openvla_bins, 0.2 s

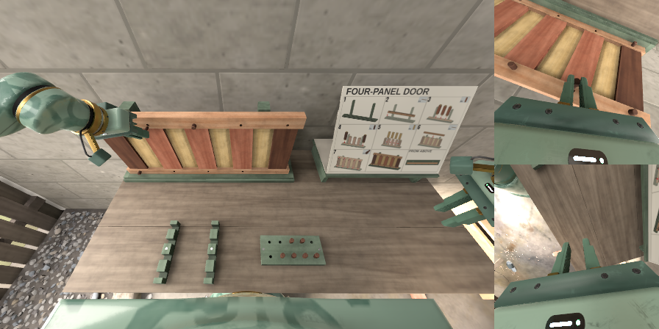R 437 110 368, 0 62 78, 19 -77 61, 24. L -299 -85 477, 17 5 98, -98 11 16, 11. Base. Head 0 51. Camera 605, 0 -62 -78

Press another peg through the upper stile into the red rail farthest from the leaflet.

128 128 128 128 128 128 56 128 125 131 128 128 128 0 128 128 128 128 128
